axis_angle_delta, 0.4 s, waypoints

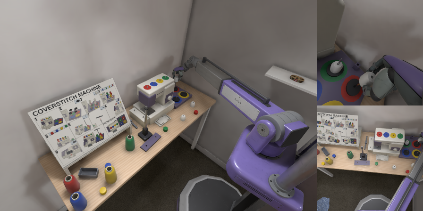R 783 -407 148, 1 0 -100, 100 4 1, 30, tips 14 24 122, 24 69 123, 6 68 122, -8 29 64, -17 31 56. Base. Camera 203 705 921, 41 -63 -66, -79 -61 8

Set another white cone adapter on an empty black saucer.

position: 0.0 0.0 -3.8; gripper: 1.5; thumb: 0.2 1.1 -0.3; index: -0.1 -0.6 -0.1; middle: 0.0 -0.4 -0.1; ring: 0.0 0.0 -0.1; little: 0.1 0.0 0.2
base: 0.0 0.0 0.0
